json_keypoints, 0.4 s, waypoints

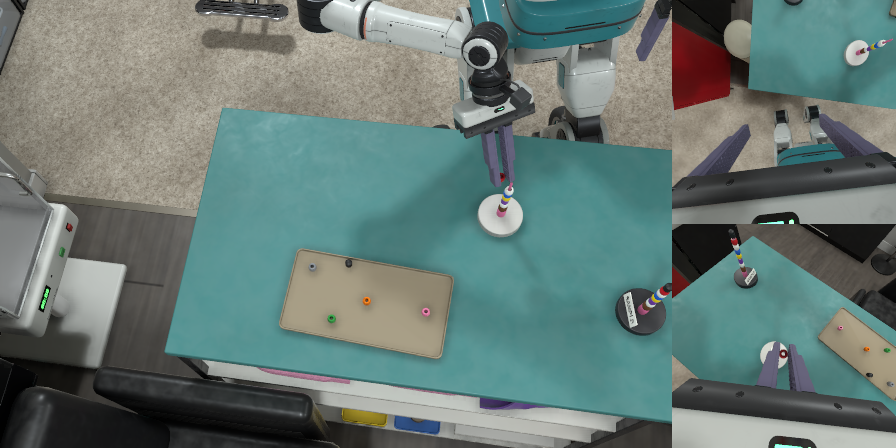R 461 -250 986, 50 12 -86, 24 -97 0, 16. L 325 78 1109, 0 0 -100, 0 -100 0, 128. Base. Camera 1017 -551 2194, -39 -1 -92, 14 99 -6
{"right": {"points": [401.8, -263.9, 1089.5, 457.1, -232.5, 986.2, 465.5, -267.1, 986.3]}, "left": {"points": [325.1, 77.5, 1229.2, 325.0, 3.5, 1109.2, 325.0, 151.5, 1109.2]}, "base": [0.0, 0.0, 0.000]}

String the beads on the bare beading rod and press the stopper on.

{"right": {"points": [392.8, -248.8, 1090.5, 448.5, -223.9, 986.7, 453.5, -243.2, 986.7]}, "left": {"points": [324.8, 77.6, 1229.2, 324.8, 3.5, 1109.3, 324.8, 151.5, 1109.2]}}
